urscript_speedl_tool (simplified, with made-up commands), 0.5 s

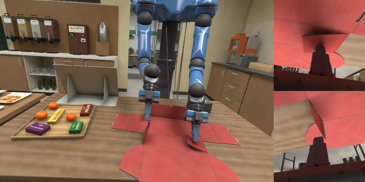R 64 313 561, -7 85 -53, 99 0 -14, 0. L 283 387 527, -8 85 -53, 99 0 -14, 0. Base. Camera 424, 2 32 95, 100 -6 0

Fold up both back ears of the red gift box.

right: speedl(in_tool([-0.020, -0.027, -0.033, 0.00, 0.00, 0.00]), a=5)
right: rq_move(255)
left: speedl(in_tool([0.009, -0.002, 0.014, 0.00, 0.00, 0.00]), a=5)
left: rq_move(255)
set_base([0.000, 0.000, 0.000])
